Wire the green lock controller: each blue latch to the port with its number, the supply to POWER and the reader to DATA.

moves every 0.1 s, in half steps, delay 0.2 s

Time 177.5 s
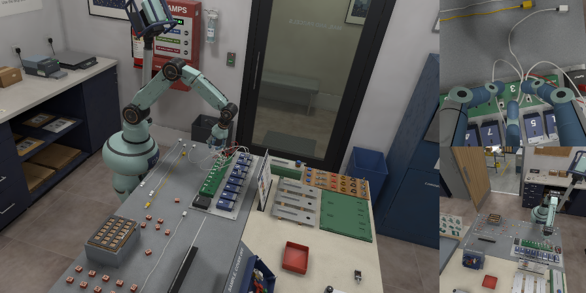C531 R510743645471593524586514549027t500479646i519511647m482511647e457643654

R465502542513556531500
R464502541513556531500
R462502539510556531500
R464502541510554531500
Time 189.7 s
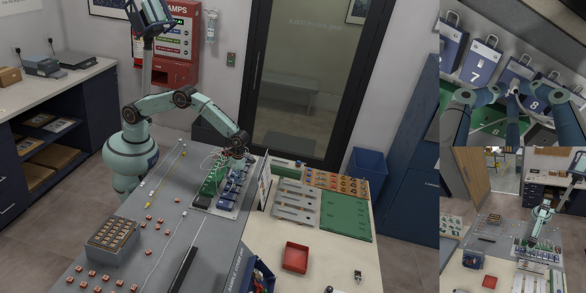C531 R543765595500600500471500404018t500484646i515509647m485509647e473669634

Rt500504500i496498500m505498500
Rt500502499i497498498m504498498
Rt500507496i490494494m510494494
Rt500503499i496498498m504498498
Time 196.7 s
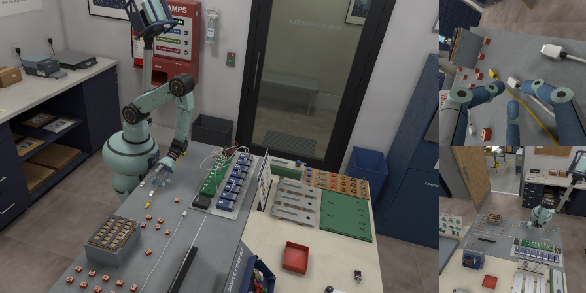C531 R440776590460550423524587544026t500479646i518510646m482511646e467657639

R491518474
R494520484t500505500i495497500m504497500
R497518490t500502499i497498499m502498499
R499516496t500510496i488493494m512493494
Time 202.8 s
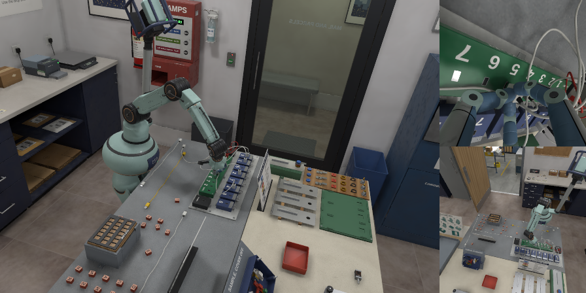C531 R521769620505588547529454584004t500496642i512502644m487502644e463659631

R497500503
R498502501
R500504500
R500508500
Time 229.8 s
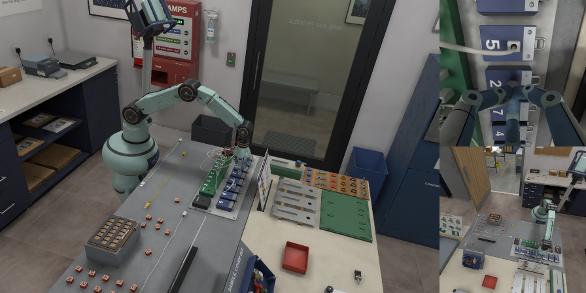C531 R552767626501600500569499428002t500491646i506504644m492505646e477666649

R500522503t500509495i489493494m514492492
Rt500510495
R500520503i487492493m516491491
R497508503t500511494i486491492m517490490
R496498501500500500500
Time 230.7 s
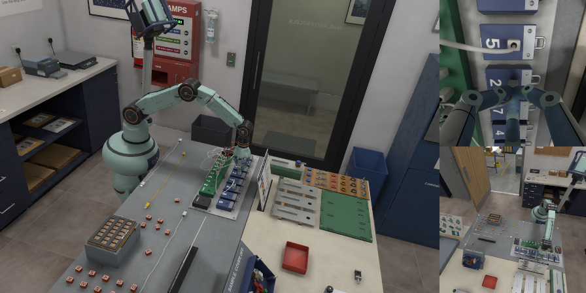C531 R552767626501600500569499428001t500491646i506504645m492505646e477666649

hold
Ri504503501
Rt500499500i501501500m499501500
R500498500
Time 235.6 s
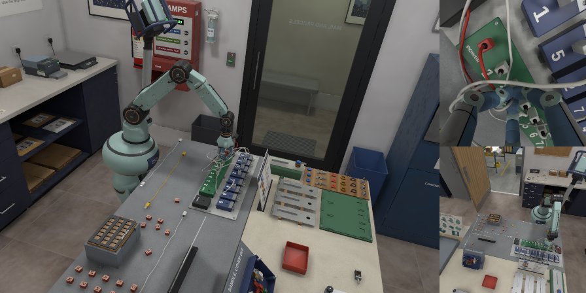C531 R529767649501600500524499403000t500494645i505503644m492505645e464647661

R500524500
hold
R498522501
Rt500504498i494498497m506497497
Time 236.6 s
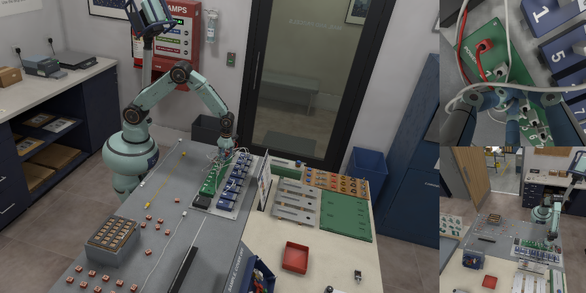C531 R529767649501600499524499403000t500494645i507503645m491505645e464647661

Rt500486502i510507502m491505502
Rt500486502i511508502m489506502
Rt500490501m490506502
Rt500494500m493504501
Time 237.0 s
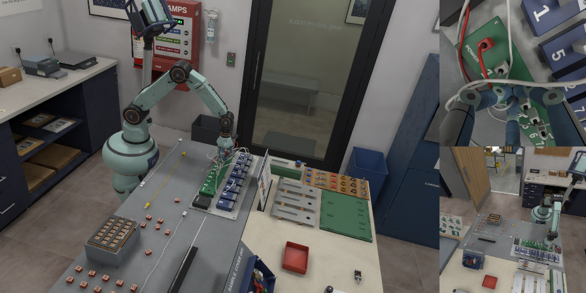C531 R528767649501600499524499403014t500484646i513507646m487507646e464647661

Ri501501500m495503501
R500498500
R500484500
R500464500m500501500
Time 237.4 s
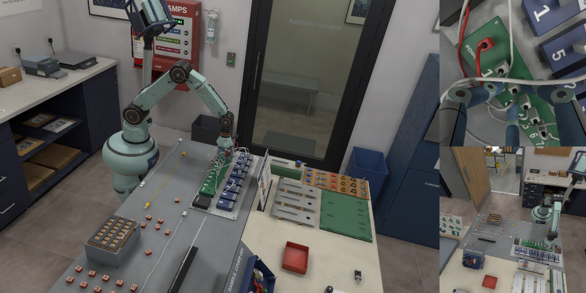C531 R528767649501600499524499403030t500477646i519511647m479511647e464647661

R500432500500494503500t500500501
R496408501501484510500t500501501m502500500
R479408509501468520500t500502500m503499500
R459424519500454528500m503498500
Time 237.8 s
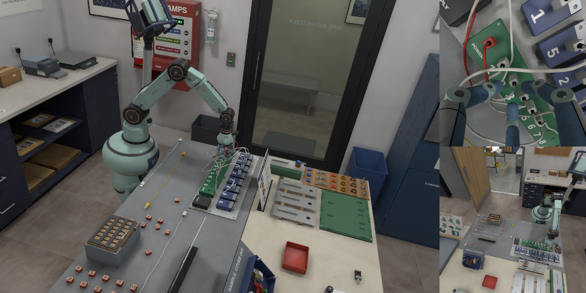C531 R528756649500600499527499404031t500476647i519511647m479512647e458642662

R441458529500446534500t500502499
R429488533501444536500t500501500
R426504533501444536500
R429506530500444534500
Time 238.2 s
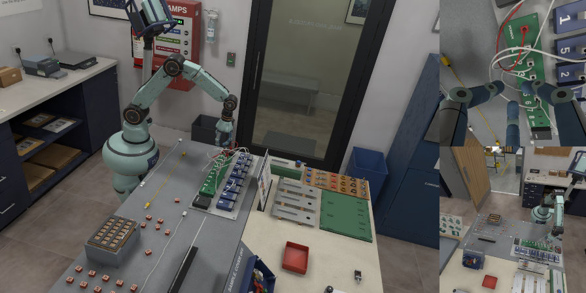C531 R518743653480598496557509419027t500479646i519511647m482511647e455639665

R432504531500444534500
R433502532499444537500
R435502531499446537500
R436504530501446536500
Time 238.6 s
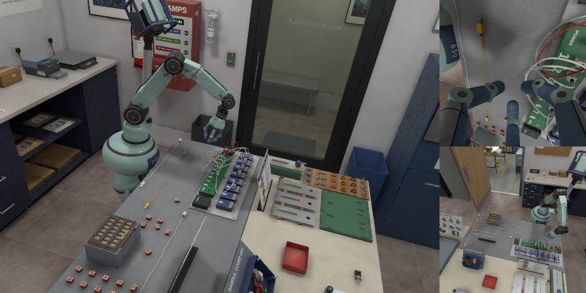C531 R502743659460590483582526448026t500479647i519511647m482510647e455638671

R436502530500446534500
R436502530500446534500
R436502530501446536500
R433502529501446536500
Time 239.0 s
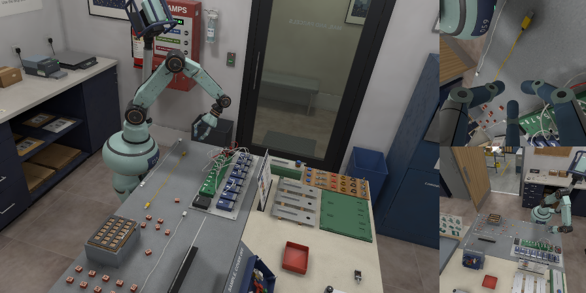C531 R487743665449578463586548484026t500479647i519511647m482510647e454638679

R432502531500444534500
R430504532501444533500
R426506533501446533500
R425512531500448534500
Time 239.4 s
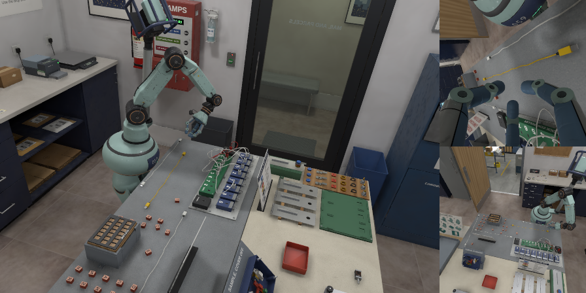C531 R475743671450566445573567514026t500479647i519511647m482510647e451637685

R423524533500448534500
R423538533501450533500
R436548527502458527500
R450552521502466522500
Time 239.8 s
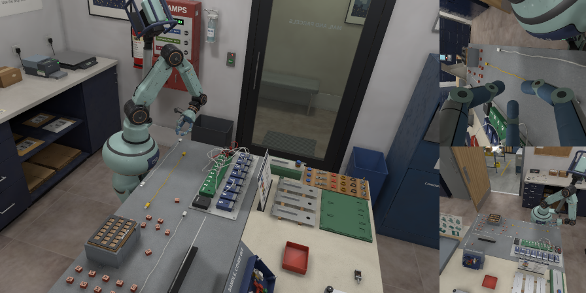C531 R457747678464554424538583541026t500479647i519511647m482510647e447638700

R467542514502478514500
R481526508502490509500
R491512502501496504500
R497504500
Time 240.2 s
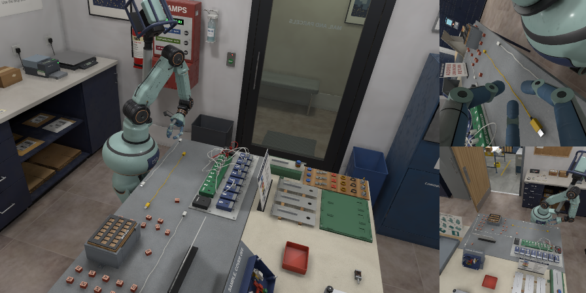C531 R448756682475550417516587547026t500479647i519511647m482510647e447643711

hold
hold
B500499500
B500496500
B500492500
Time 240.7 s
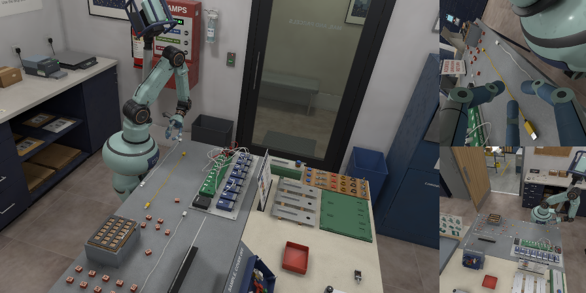C531 R447757682475550417514587548026t500479647i519511647m482510647e447644711

B500488500
B499484500
B499480500
B500477500
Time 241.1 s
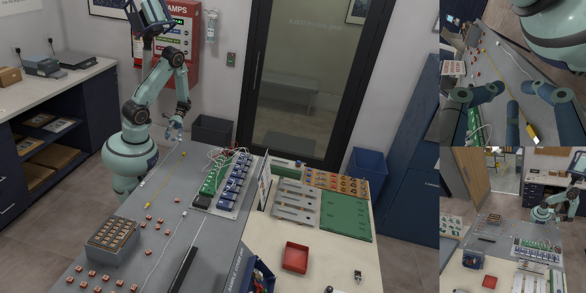C531 R446757679475550417514587548026t500479647i519511647m482510647e446644708

B500474500
B500470500
B499468500
B499466500
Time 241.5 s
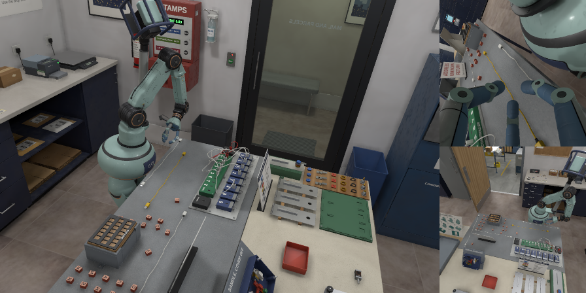C531 R443757668475550417514587548026t500479647i519511647m482510647e442644696

B499465500
B500463500
B500462500
B500461500
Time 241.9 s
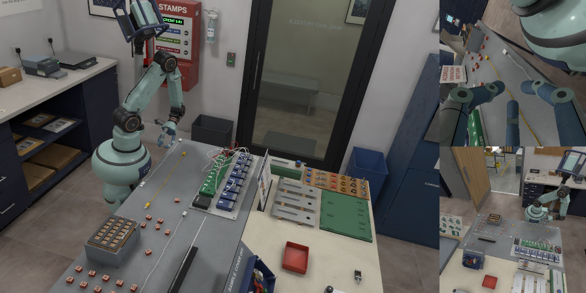C531 R438757654475550417515587548026t500479647i519511647m482510647e438644681

B499462500
B499463500
B499464500
B500465500
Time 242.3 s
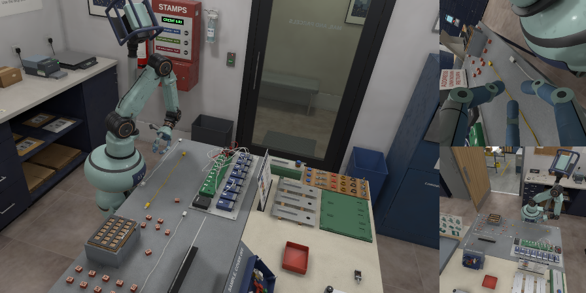C531 R433757638475550417515587548026t500479647i519511647m482510647e433644665

B500467500
B500469500
B499472500
B499475500
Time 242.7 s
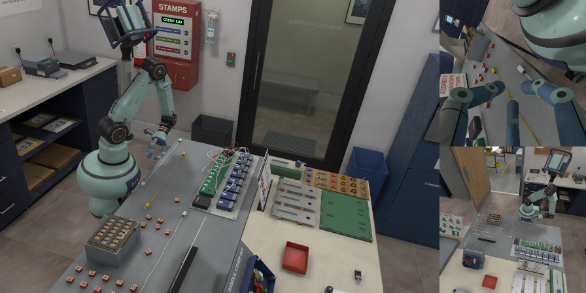C531 R429757623475550417515587548026t500479647i519511647m482510647e429644651

B499478500
B500482500
B500486500
B500489500
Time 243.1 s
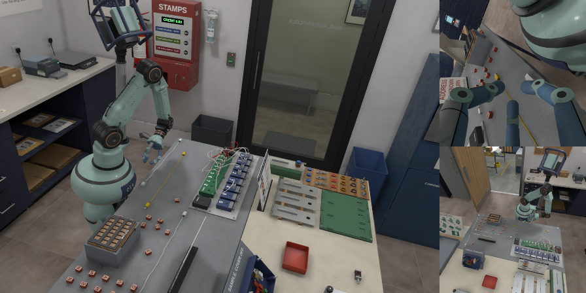C531 R425757613475550417515587548026t500479647i519511647m482510647e426644642

B500493500
hold
hold
hold
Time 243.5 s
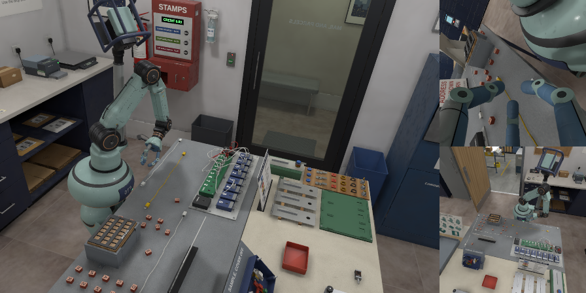C531 R424757609475550417515587548026t500479647i519511647m482510647e425644639

hold
hold
R500484500
R502476506
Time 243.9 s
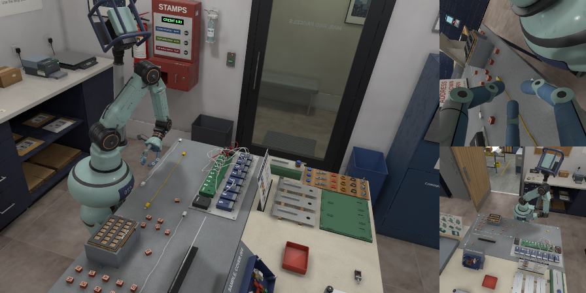C531 R424757610475550417515587548026t500479647i519511647m482510647e425644639

R503516519
R505566527
R506586516
R502582499
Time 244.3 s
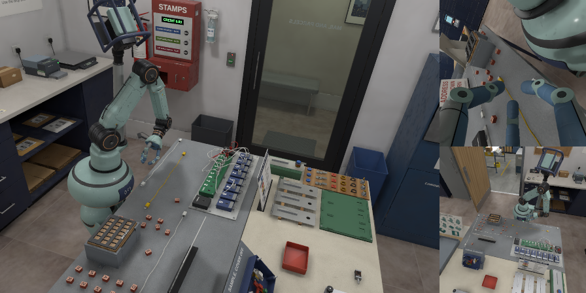C531 R425759612475550417515587548026t500479647i519511647m482510647e427647643

R498558488
R497536490
R499516496
hold
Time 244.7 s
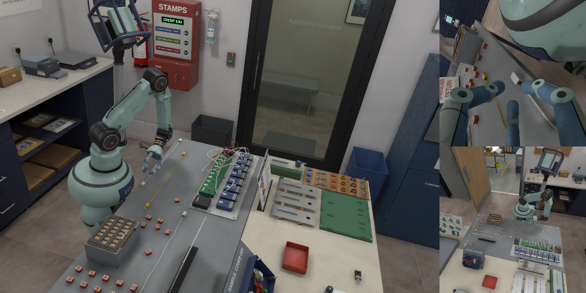C531 R425774612475549417514587547026t500479647i519511647m482510647e434658650

hold
R500500500
R500500497
R496502480
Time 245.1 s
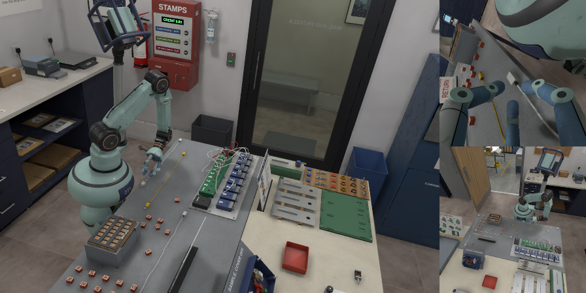C531 R425775612475550417515587548026t500479647i519511647m482510647e434658650

R494506461
R493510454
R492514460
R494516471
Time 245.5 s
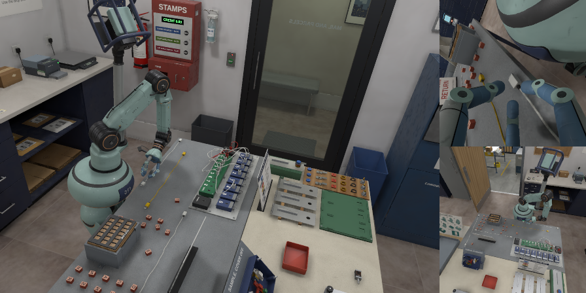C531 R424776608475550417515587548026t500479647i519511647m482510647e436659648

R496518480t500505500i495497500m505497500
R498518488i491495500
R499516496t500506500i494496500m505497500
R500512500t500506500i500499500
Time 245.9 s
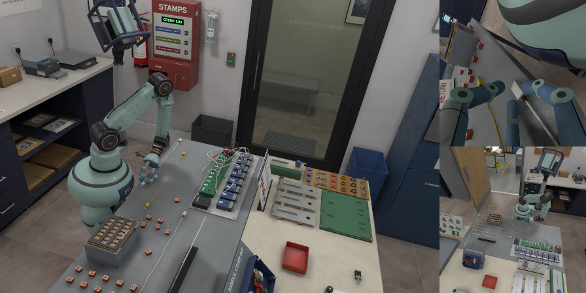C531 R423780600475550417514587548022t500481647i517510647m484509647e440662647

R500508500t500502500i498500499m503499499
R500506500t500505497i490496495m510496495
Rt500512492i479491488m520491488
Rt500519487i471486479m529487479
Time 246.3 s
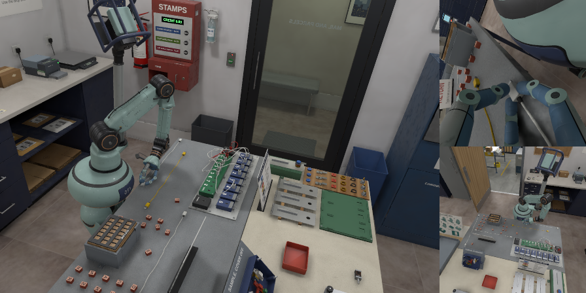C531 R423782600475550417515587547014t500487647i514505647m485505647e441664647

Rt500516489i470487478m530488478
R500490500t500513492
R500478500t500511494
R500468500m530489479
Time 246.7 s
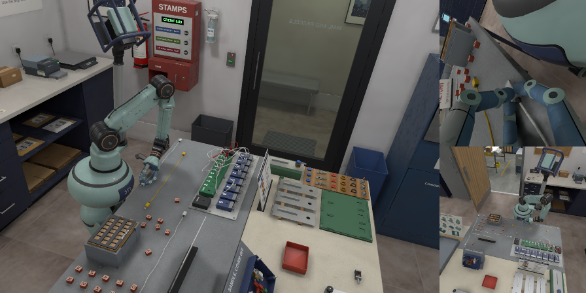C531 R423782600475550417515587548005t500495641i512502645m487502645e441664647

R499462498
R499460498t500511493i470489478m530489478
R500462500
R500476500
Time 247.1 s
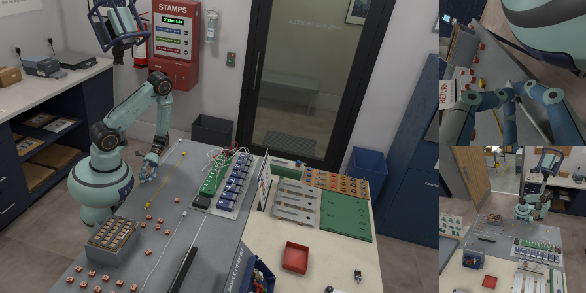C531 R423775600475550417515587548005t500495642i512502645m487502645e437656643

hold
hold
Rm531490478
hold
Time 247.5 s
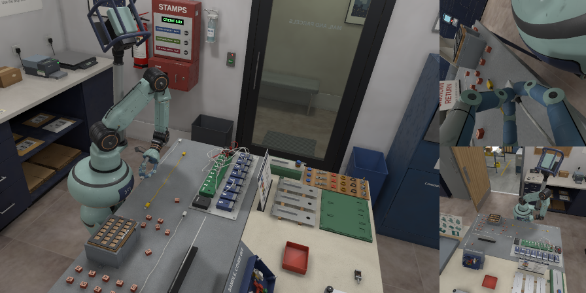C531 R423771600475550417515587548005t500495642i512502645m487502645e435653642

hold
R501486502
R506468501504500499500t500510494i469489478
R517446502510500497500
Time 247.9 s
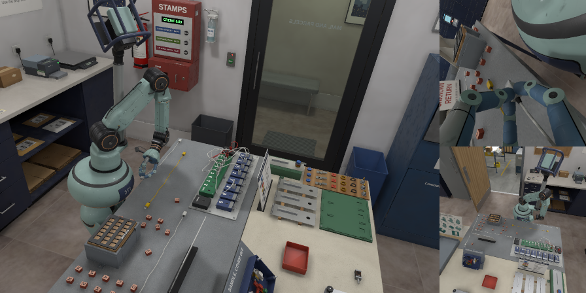C531 R423770600475550417515587548005t500495642i512502645m487502645e434652641

R533428502519500495500
R555424504528500493500
R573430507534500490500
R593448511538498489500i468490477m532491477
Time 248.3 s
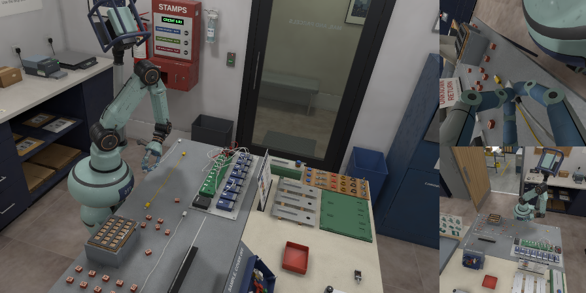C531 R430756601477562425518578560005t500495642i512502645m487502645e422636626

R604468512544498487500
R608484511548498486500
R610492510551496486500
R613498510552496485500
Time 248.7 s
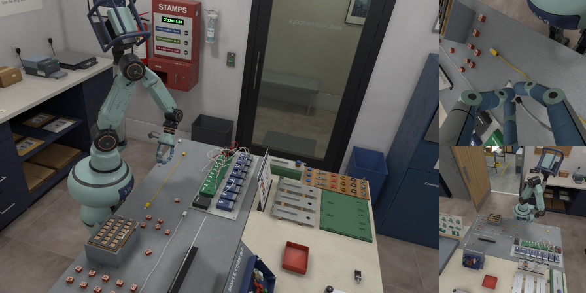C531 R452749604484585450523553582005t500495641i512503645m487502645e413628611

R611500512552498485500
R613500510554498484500t500509495
R611500509554498484500
R613502510554498484500
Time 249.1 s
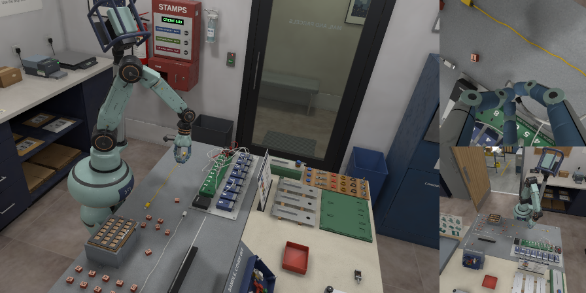C531 R476748607494599486525515596005t500495642i512503645m487502645e416629603

R613504510550498485500
R613508510547498484500
R610514513544500487500t500508495i467490476m533491476
R598534512539500488500
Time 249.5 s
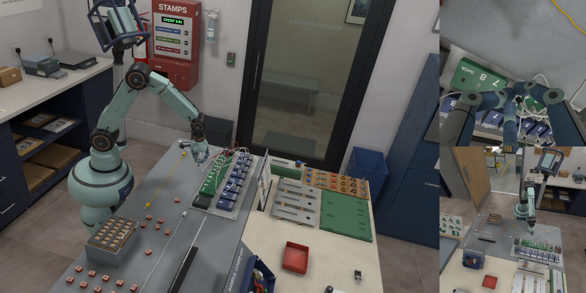C531 R501748610505597523523476594005t500495642i512503645m487502645e428636597

R579554510534500490500
R548568507522500495500
R517570504510500497500t500508496
R500558503506500498500
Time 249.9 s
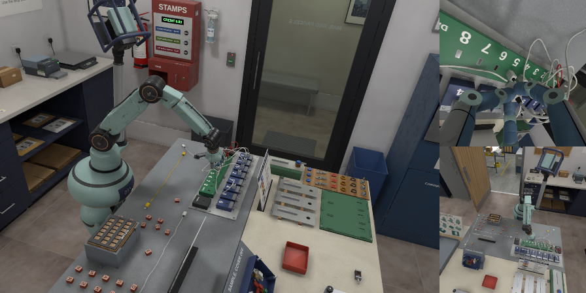C531 R518757612511589544521454587005t500495642i512503645m487502645e443648592

R497536503t500507496
R498518501
hold
hold
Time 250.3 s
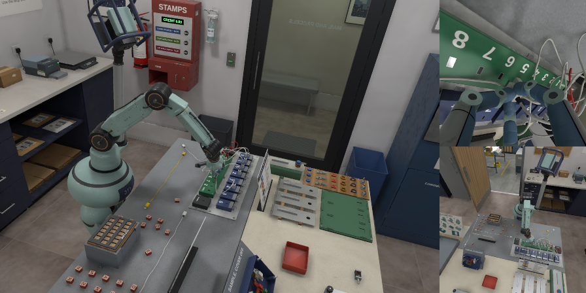C531 R518765613512588547520452585005t500495642i512503645m487502645e447652591

hold
R500504497499502498500
R501508494497504500500
R499510493
R499510496497502500500
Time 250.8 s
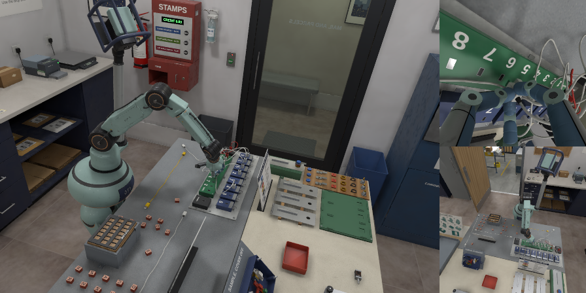C531 R518766612513588546521452585005t500495642i512503645m487502645e447652591

R499510496
R499508498500502500500t500506497i467490475m534492476
R500508500
R500508500
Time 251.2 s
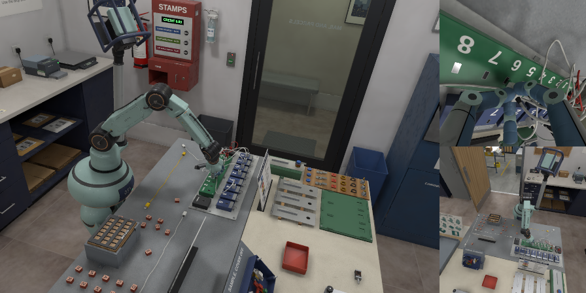C531 R518769611514589544522454586005t500495642i512503645m487502645e448653591

R500508500502500499500i467491476m533492477
R500510500504500499500
R500512500507500499500
R500514500507500499500t500505497m533492476
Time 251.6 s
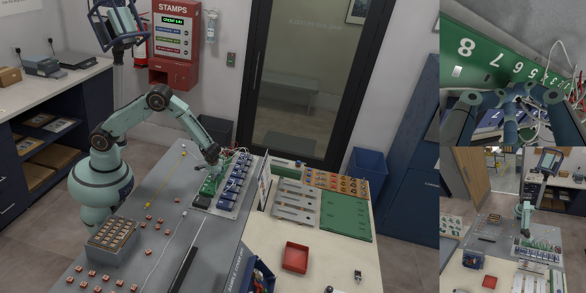C531 R518770611514588545522452585005t500495642i512503645m487503645e448654590

R500516500
R500514503t500504498
R500514503
Ri467490475
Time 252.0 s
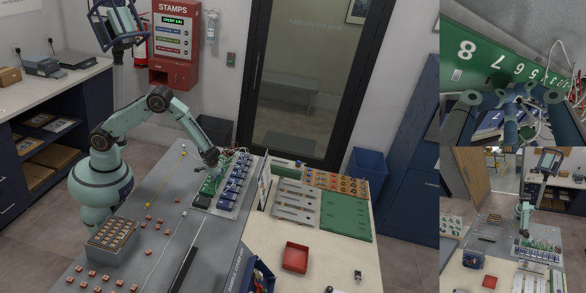C531 R518771611515586549522449583004t500495641i512504645m487503645e449655589

Rt500512492i471487479m530487479
hold
hold
R500504500
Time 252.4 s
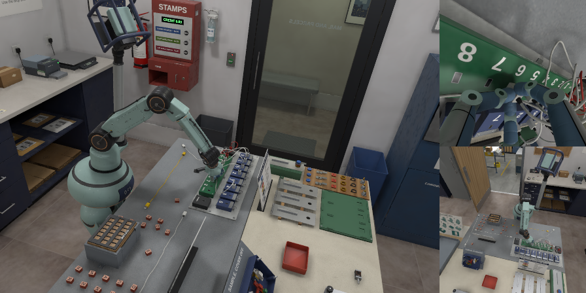C531 R518771611515586549522449583004t500496641i512503645m487503645e449655589

R499500498m529487479
Rt500505496i478491486m522491486
Rt500493502i493500496m507500496
Rt500485505i505507501m496506501
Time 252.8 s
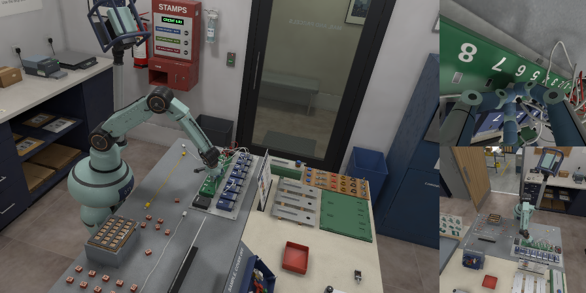C531 R518771611515586549522449583004t500496641i512503645m487502645e449655589

Rt500484505i506508501m494507501
Ri506508502m495508502
Rt500496501m497506501
Rt500498501i501501500m500503500
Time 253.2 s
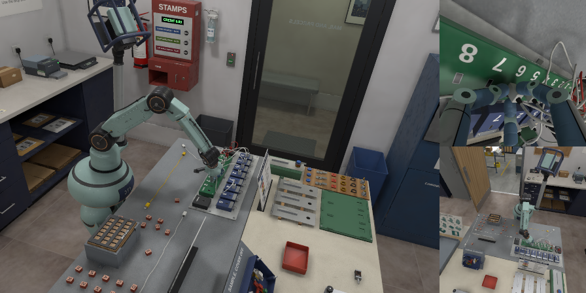C531 R518772610515586549522449583022t500481646i516509646m482507646e449655589

R502498499
R500484500m501499500
R500464500
R500432500498504504500
